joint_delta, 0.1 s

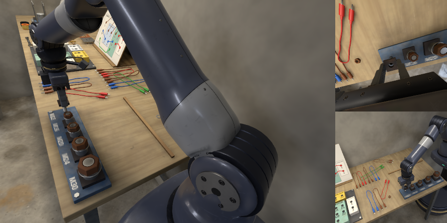R joints -11 58 58 0 63 107, 633 109 77, 1 0 -100, -99 10 -1, 33. Torso joints 550. Base. Camera 14 225 483, 55 -59 -59, -65 -75 15

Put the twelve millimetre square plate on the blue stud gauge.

R500504500500496500467 B500500500
